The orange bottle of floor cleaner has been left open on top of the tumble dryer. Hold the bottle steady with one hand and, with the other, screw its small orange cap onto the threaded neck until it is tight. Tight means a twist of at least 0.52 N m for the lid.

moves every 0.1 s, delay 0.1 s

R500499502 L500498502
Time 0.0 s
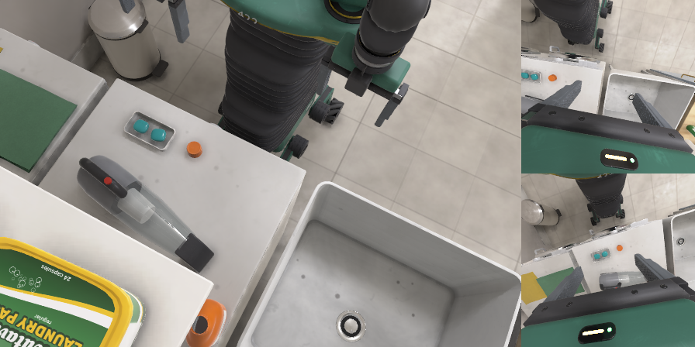C570 R454659380500600500585500447110e468601456 L542672345500600500585500447110e555596422

R500504500500498500500 L497500498499500500500
R501512498500496500500 L493503493498500501500
R501523495500492500500 L488508486497500502500
R502533491500487500500 L482511479496499503500
R502537490500484500500 L477514473493499503500
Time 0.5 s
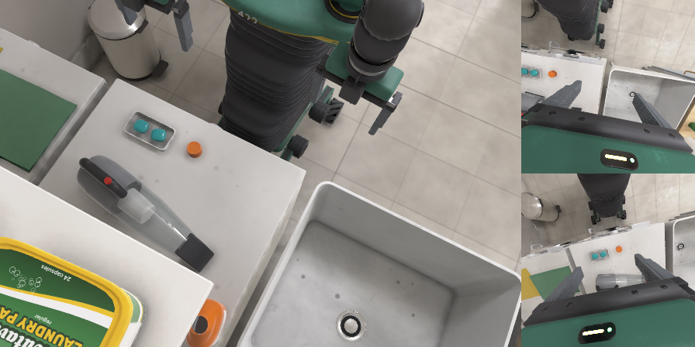C570 R455669377500600501591500457110e467602454 L538676339497600497585500447110e554597417

R503537490499482500500 L474517468491499504500
R503534492499481500500 L472517467489499506500
R502532493499481500494 L472517466488499507500
R502530493499481500500 L472517466487499507500
R503529493499481500492 L472517466486499507500
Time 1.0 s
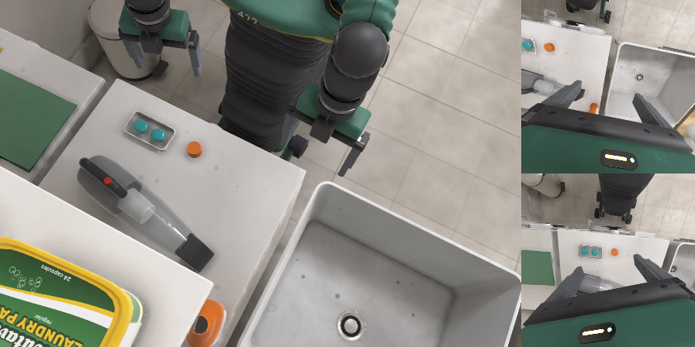C570 R456688372500600500600500491104e466604448 L523686320488597479586499449110e551599408

R502528493499482500500 L471516465486499508500
R502528493500482500493 L471515465485498508500
R502528493500481500500 L472515465485498508500
R502527493499481500493 L472516466485499508500
R502527494499481500500 L472516466485499508500
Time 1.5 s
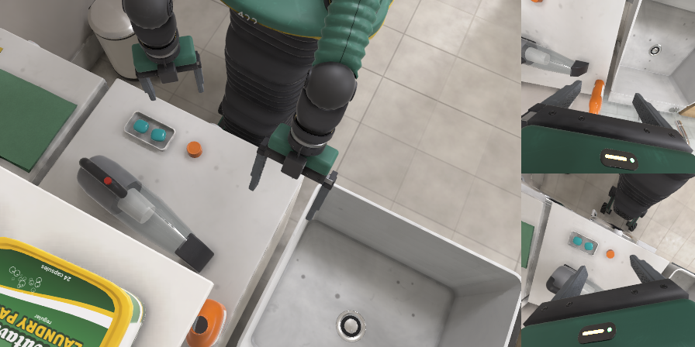C570 R457704367500600501597500526084e464609440 L508695301476587456588499452110e547603399

R502528494499481500494 L472515466485499508500
R502528493500481500500 L472514466486499508500
R502528493500482500494 L472515466486498507500
R502530493499482500500 L473517466487498507500
R502532494499481500500 L474518468488499506500
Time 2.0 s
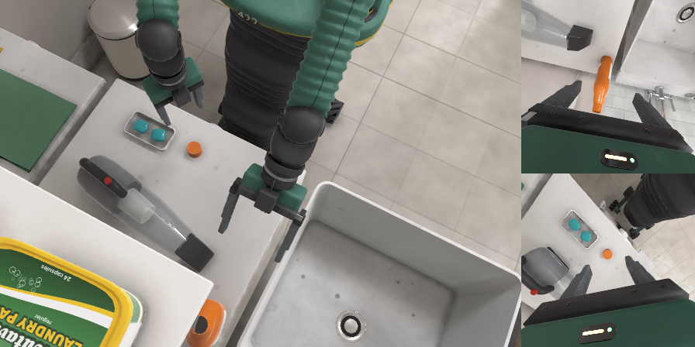C570 R458720363500600501582500558072e461615432 L493705282468570437589500454110e542612384

R501534494499481500500 L476521470489499506500
R502536494499482500500 L478524473490499505500
R502537495499483500500 L483525477493499504500
R501536496499485500500 L487523484495500503500
R500529498499489500500 L493518490
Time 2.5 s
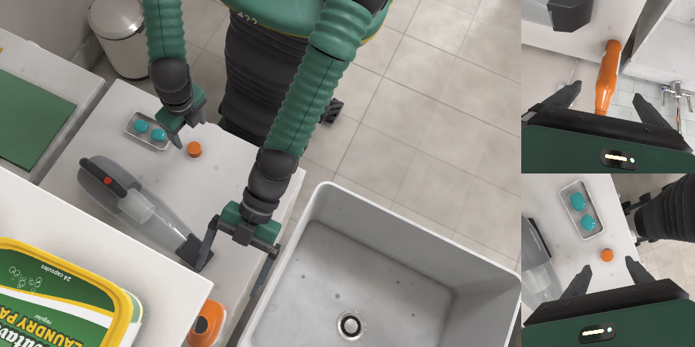C570 R459741359500600500559500581072e458626423 L483719268464559427590500456110e538628370

R500519501499493500500 L496511495
R500509502 L499505499
R500502502500499500500
L500498502
hold
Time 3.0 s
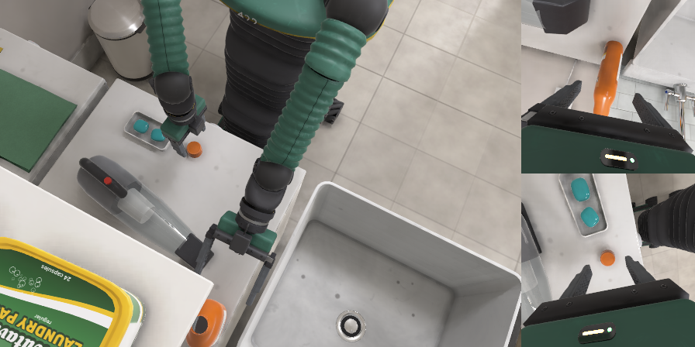C570 R459746359500600500553500585072e457629420 L482723266463558427590500455110e538631367

hold
hold
R500498502
R500497503 L500496502
L500496503
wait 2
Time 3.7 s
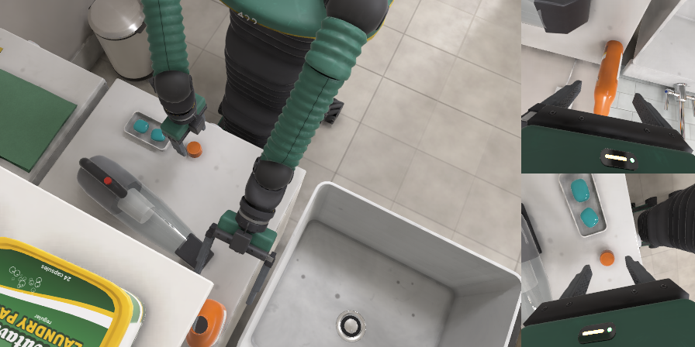C570 R459746359500600500553500585072e457629421 L482722267463557427590500455110e538631367

L499498501
hold
R499502501 L496500498500499500500
R499507501 L491503493500498500500
R499513501 L487510484500496499500
R499518501499500500497 L487516475500493499497
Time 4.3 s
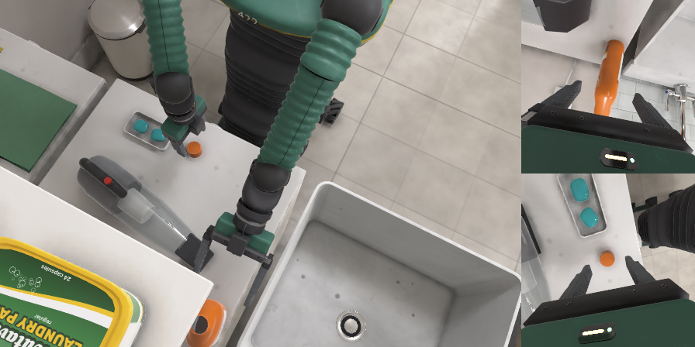C570 R459748359500600500553500585072e457630420 L480723265464557426590501457110e535633367

R499521500 L486520470499494500500
R499521500500500500492 L486522469499496500480
R500518500 L489520473
R500514501500500500497 L491514479499500500489
R500508501499500500500 L494509486
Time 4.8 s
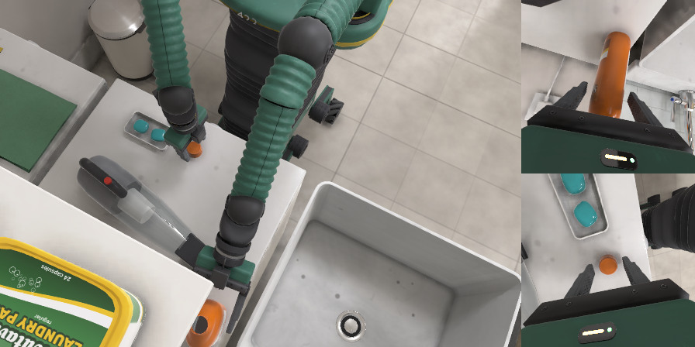C570 R459759358500600501553499585058e456637415 L473735248471558424593500464082e519658363

R500505501 L497505492
R500502502 L498501498
hold
hold
R500498501500500500460 L501498502500500500460
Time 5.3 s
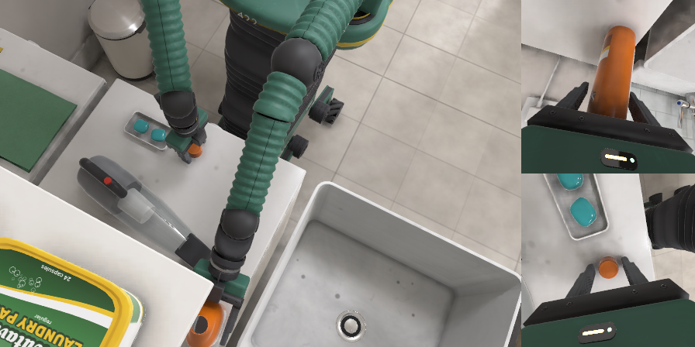C570 R459762359500600500553500585058e456638415 L471738244470558424593500464082e518664363

R500498501500500500460 L501498501500500500460
R500499501500500500460 L501498501500500500460
R500499501500500500490 L501498502500500500460
R500499501500500500490 L500498502499500500490
R500499502500500500490 L500498502499500500490
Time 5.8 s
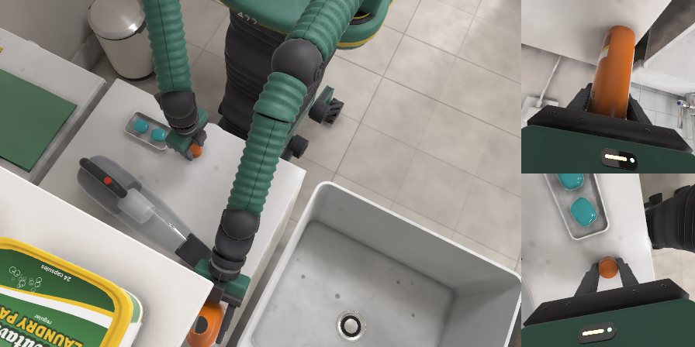C570 R459762358500600500553500585038e456638415 L471738244470558424593500464061e518664362

L500498502500500500490
hold
hold
hold
hold
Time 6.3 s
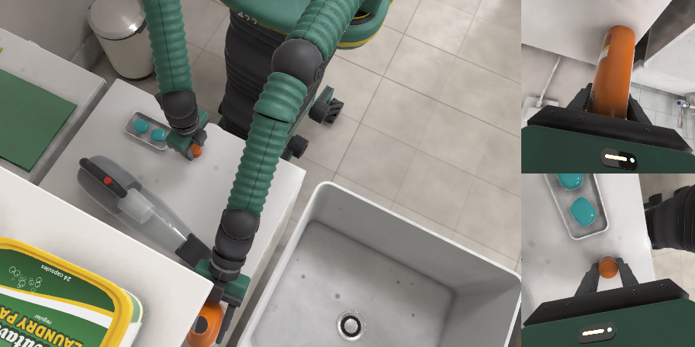C570 R459762359500600500553500585038e457638415 L471738244470557424593500464061e518664362

R500490501 L502492505
R500479501500499500500 L505486509
R500466502499494500500 L511484519
R500456503499489500500 L516484530
R500452504500484500500 L520487541
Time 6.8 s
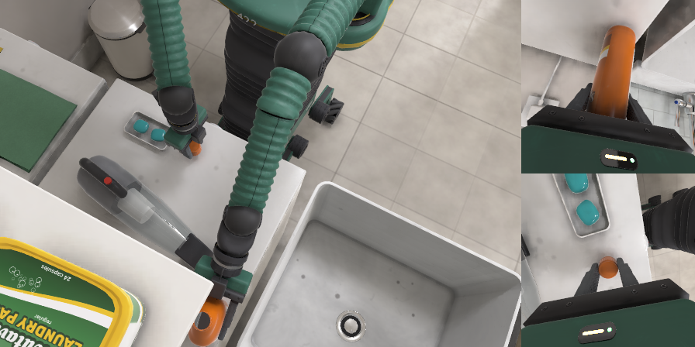C570 R459755358500600500550500587038e456633418 L473736247471558424593500464061e520656363

R500453503501482500500 L522490544
R500457502501481499500 L521493543500502500500
R500461501500481499500 L520495542500504500500
R500463502500482500500 L519495543500507500500
R500464502500482500500 L517495545500511500500
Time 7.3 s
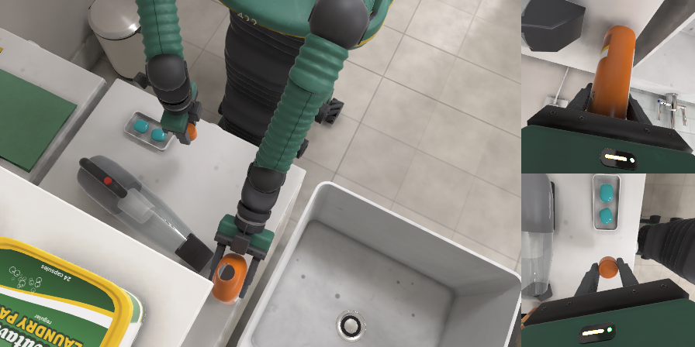C570 R459730358500600500516500599038e454621428 L485734272467558425592500460061e537633366

R500465503500481500500 L514494546500513500500
R500466502500481500500 L510494547500514500500
R499467502500481500500 L504495549499515500500
R499467502500482500500 L499496549499516500500
R499467502500482500500 L493496549500516500500
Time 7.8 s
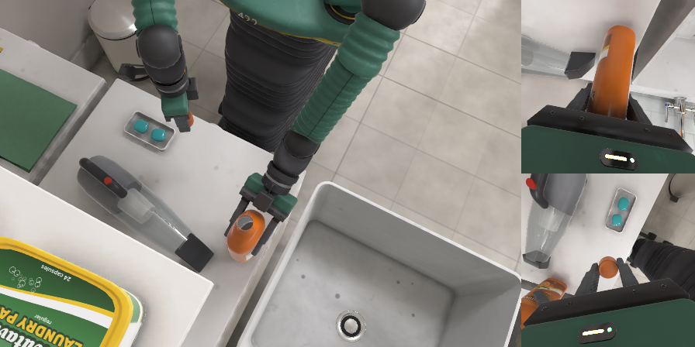C570 R459714358500600500485500599038e453617432 L491734294452558434581500441061e552627368

R501467502500481500500 L489496550500516500500
R505467501500481500500 L485495549499515501500
R509468499500482500500 L482495548499514501500e508499501
R517472495500482500500 L481496547500513500500e502499502
R525479492501481500500 L480497546500511500500
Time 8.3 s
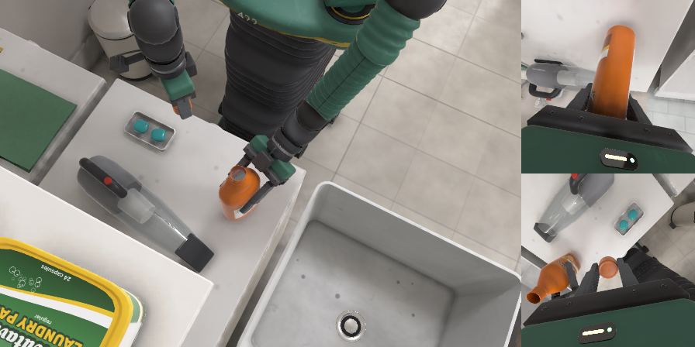C570 R462695357500600500449500586038e455615435 L484734322434557451559500420061e559623370

R533489490501481500500 L483497541500508500500
R537497488500482499500 L486498534
R538503487499484500500 L491503522
R535505488499487500500 L495506512500501500500
R526504492499491500500 L499506506
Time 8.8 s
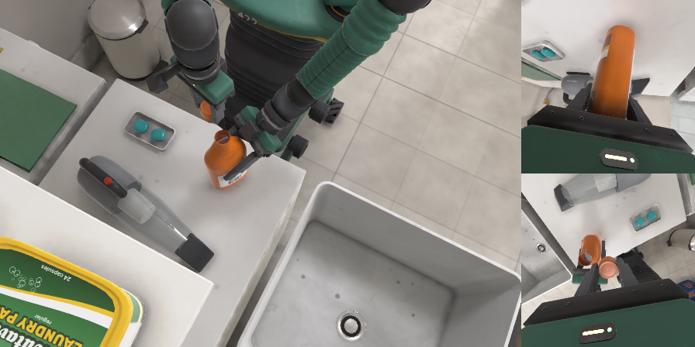C570 R480692350500600501424499565038e462622425 L477736338430558458552500414061e553624370

R517502496499495499500 L500503503
R508499500
R501498502
hold
hold
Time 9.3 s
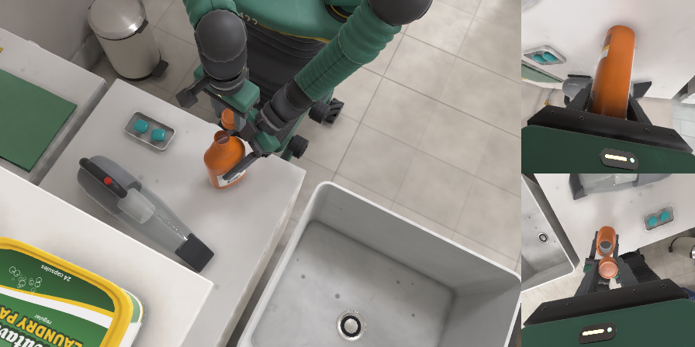C570 R486693348501600500420500560038e464623423 L477738339430558458551500414061e553625369

hold
hold
R496500497500499501500
R492502492
R490504489
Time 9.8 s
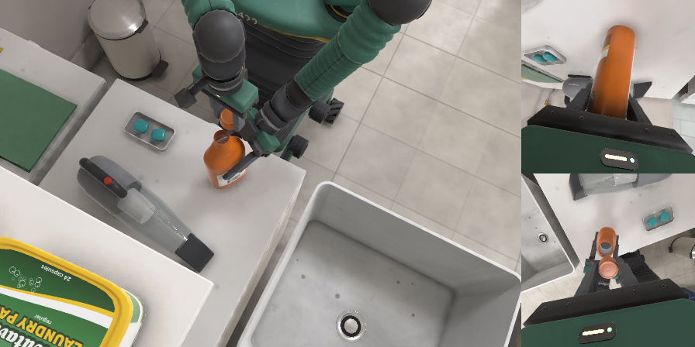C570 R485694347500600500420500560038e464624423 L477738339430558458551500414061e553625369

R490505490499499500500
R493505493
R496505496
R498506500
R499506501
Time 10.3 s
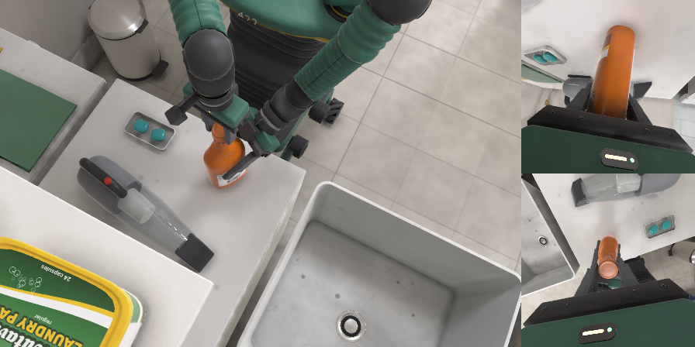C570 R481698341500600500419500559038e464630418 L477738339430558458551500414061e553625369

R499505502
R500505503
R500506503
R499506502 L500498502
R499506502
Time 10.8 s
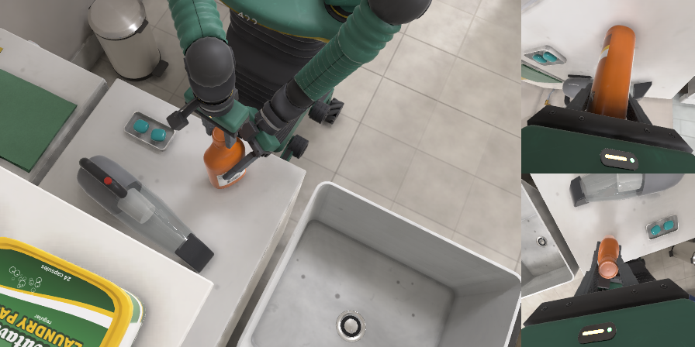C570 R481701341500600500419500559038e463630418 L477738339430558458551500414061e553625369

R500505502 L500499502
R500503502 L500499502500500500500
R499502502
hold
hold
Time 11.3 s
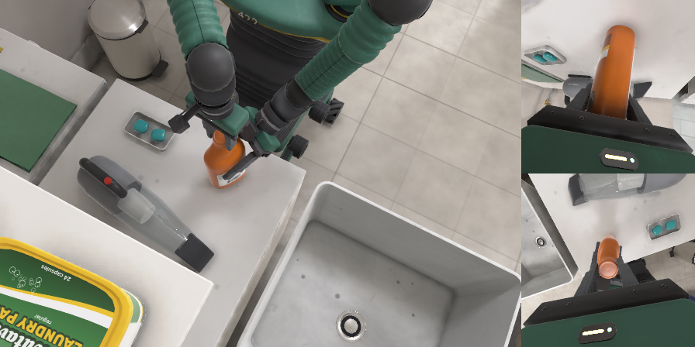C570 R481704341500600500419500559038e463631418 L477738339430557458551500414061e553625369

R499500501500507500500
R499500501500517500500
R499500502500530500500
R499500502500542500500
R499500501500550500500
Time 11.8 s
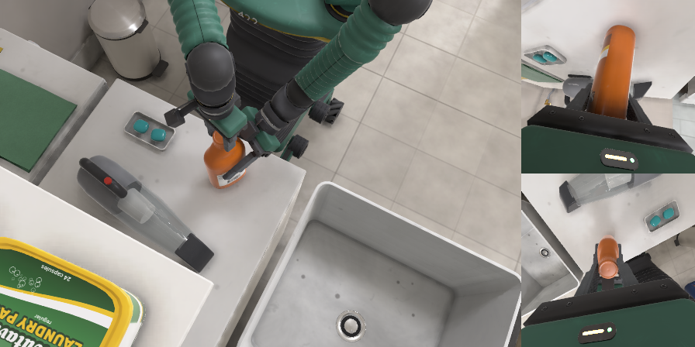C570 R481704342500600500442500581038e464630418 L477738339430557458551500414061e553625369

R499500501500553500500
R499500501500555500500
R500500501500556500500
R499500501500555500500
R499500501500555500500
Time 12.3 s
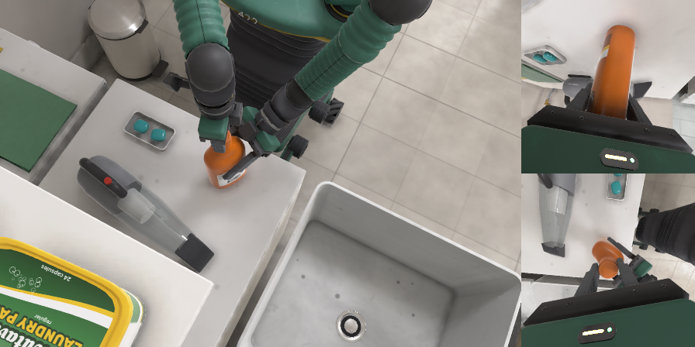C570 R481704342500600500526500597038e468629418 L477738339430557458551500414061e553625369

R499500501500555500500
R499500500500556500500e503502498
R499500500500556500500
R499500500500555500500e500503498
R499500501500555500500
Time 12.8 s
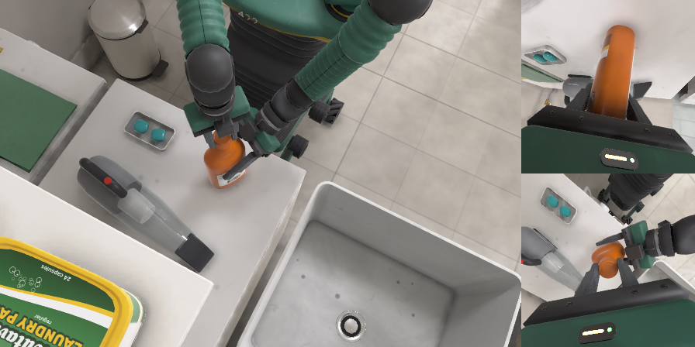C570 R481705342501600501598499519038e470629419 L477738339430558458551500414061e553625369

R499500501499556500500e498501498
R499500500499556500500 L500499502
R498500500500555500500e499503498
R499500500500555500500
R498500501499555500500e498500499
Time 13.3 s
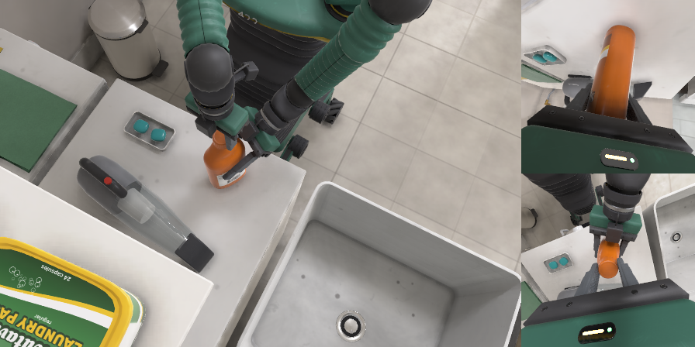C570 R482705342501600500575500434038e470628419 L477738339430558458551500414061e553625369

R499500501499552501500
R498500501500547500500e499503498
R498500500500540500500
R498500501500534500500e499502498
R498500501500528501500
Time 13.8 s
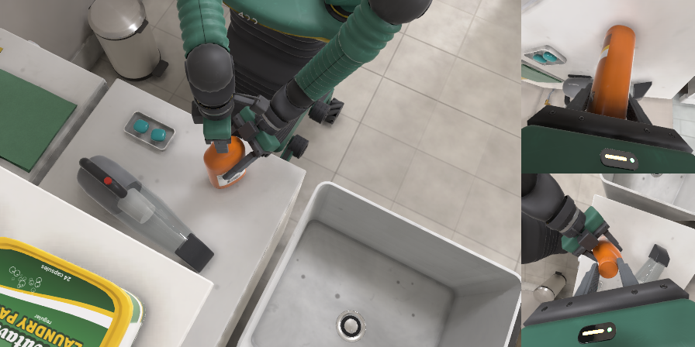C570 R482705341501600500491500400038e470628419 L477738339430558458551500414061e553625369

R498500501500523501500
R498500501500520500500e498502499
R498500501500519500500
R498500501500519500500
R498500501500518500500e499502499
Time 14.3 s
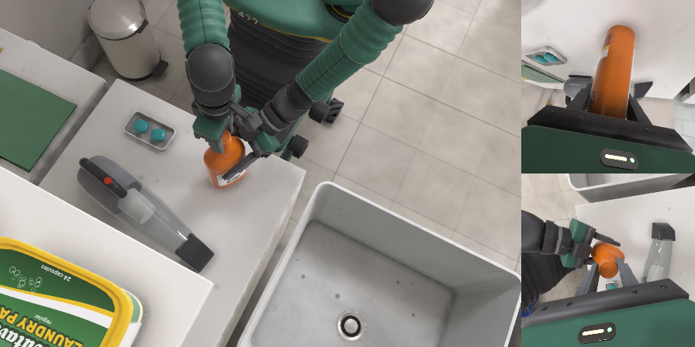C570 R482705341500600500458500409038e470628419 L477738339429558459550500413061e553625369

R499500502500515500500
R499499502500499500500 L500497501500500500500
hold
R499499502500497500500
hold
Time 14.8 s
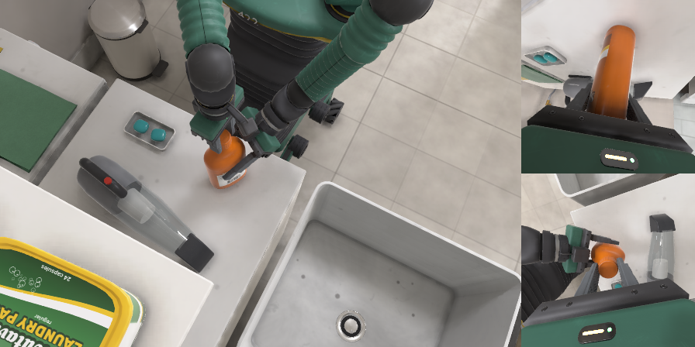C570 R482705341501600500448500415038e470628419 L477738339430558459551500414061e553625369

hold
R500499502500498500516
hold
hold
R500498502
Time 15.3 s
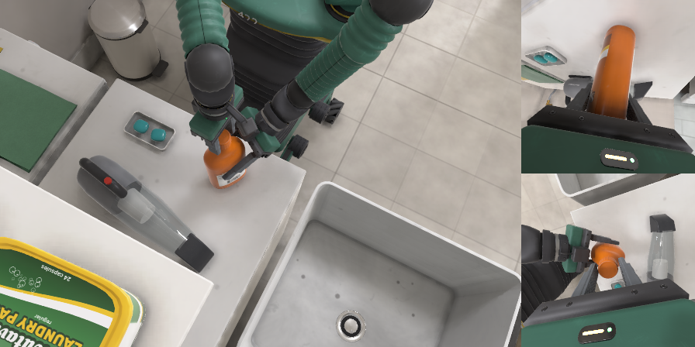C570 R481705341501600500448500414052e470628419 L477738339429557460549500413061e554625369

R500498502500500500518 L500497502
R500494502
R500488503
R500480503
R500474502
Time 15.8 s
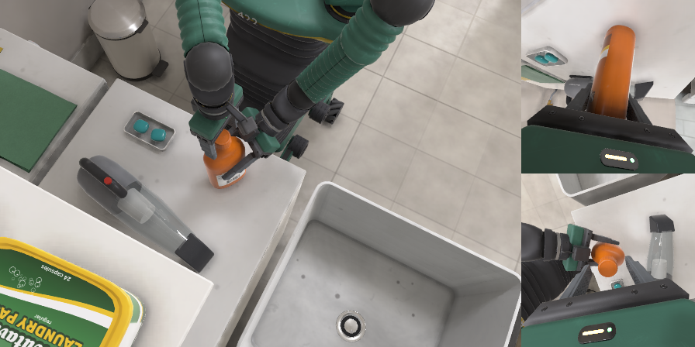C570 R481702341501600500449500414072e470627420 L477738339429557460549500413061e554625368

R500468502 L501492500
R500464502e500505497 L502486497
R500466503e499507495 L506484486499499500500
R499472503e501510493 L512489474499497500500
R500480503e502510493 L518493462499494500500
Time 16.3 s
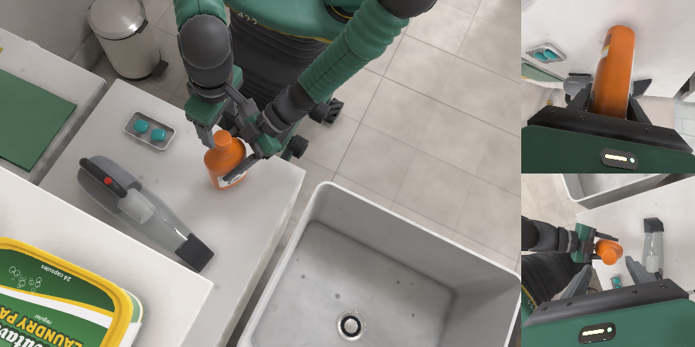C570 R481686341501600499449500414072e470628419 L478734334429558459550500413061e558623371

R500488502e501509494 L521496456499490501500
R500493502e501507496 L521496453500486501500
L519496453500484500500
R499498504 L515495452499483500500
L511494452499482500500
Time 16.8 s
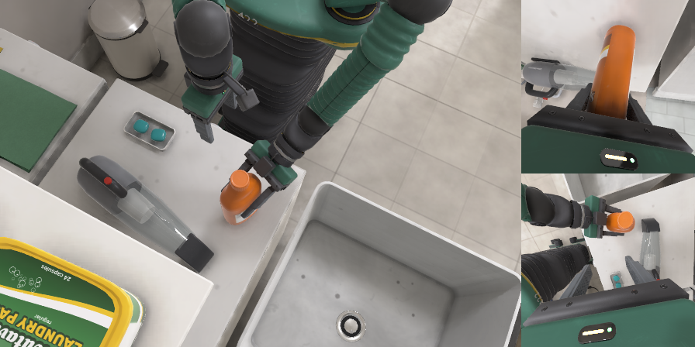C570 R482681341501600500448500414072e471630418 L489734309440558445568500427061e558626368

L505494451500482500500
L499495451500482500500
L492495452499483500500
L487494455499484500500
L481493457499487500500
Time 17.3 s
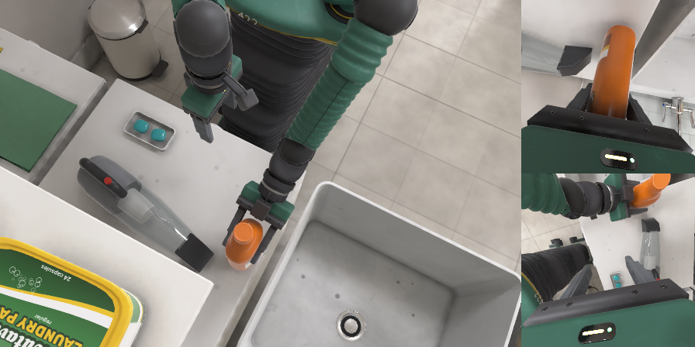C570 R481681341501600500449500414072e471630418 L489735281460558429587500452061e541631366

L477493459499490501500
L475493460499494501500
L474493461
L476493464
L479494470
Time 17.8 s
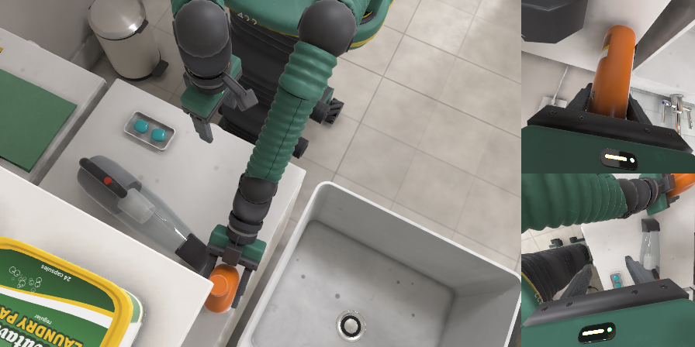C570 R481681341501600500449500414072e471630418 L478735260469558425593501463061e527643364

L485497481
L491501492
L496502499
L498500501
L499498502
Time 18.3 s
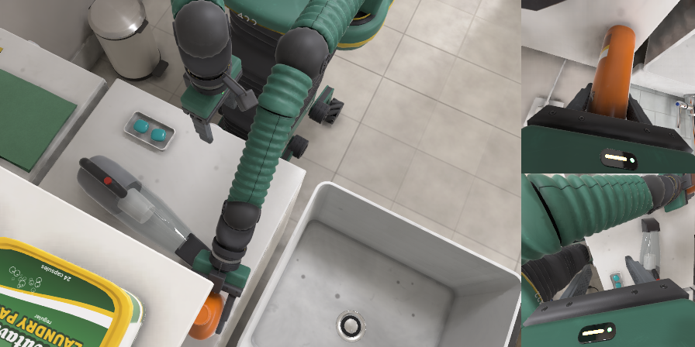C570 R481681341501600500449500414072e471630418 L471738249469557424593501463061e519657363

L500498503
hold
hold
hold
hold
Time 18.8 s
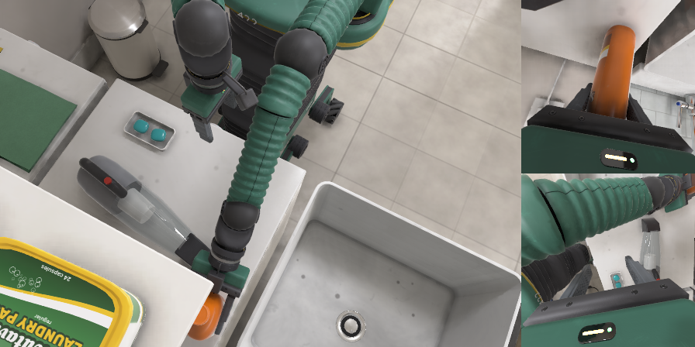C570 R481681341501600500449500414072e471630418 L471738249469557424593500463061e519658363

R500499504
hold
R500498504 L500498503500500500500
R500498503
hold
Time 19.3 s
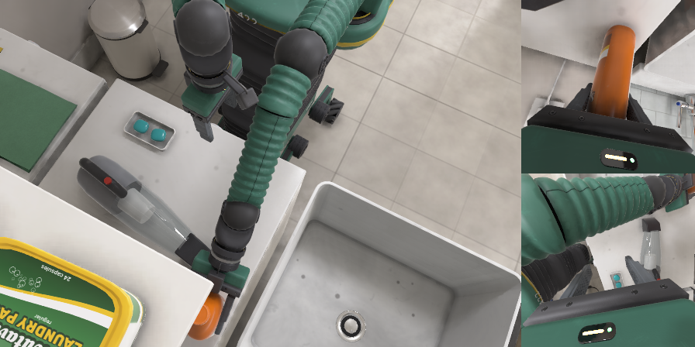C570 R482681342501600500449500414072e470629418 L471738249469557424593500463061e519658363

L500496503
hold
hold
hold
hold
